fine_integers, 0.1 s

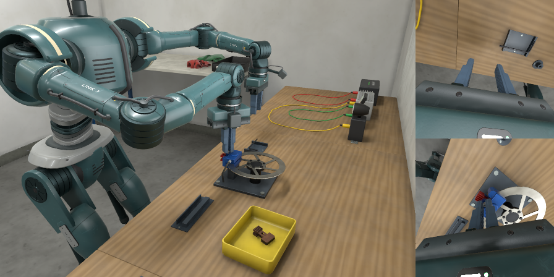R 451 22 95, 0 -1 -100, 76 65 0, 6. L 471 335 118, -1 0 -100, -14 -99 0, 44. Base. Camera 658 -777 476, -29 87 -39, 95 32 0
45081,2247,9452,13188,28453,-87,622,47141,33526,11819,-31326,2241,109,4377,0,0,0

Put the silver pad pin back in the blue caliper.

45143,2295,9455,19561,24487,20,0,47154,33555,11792,-31327,2243,109,4377,-12,-2,0
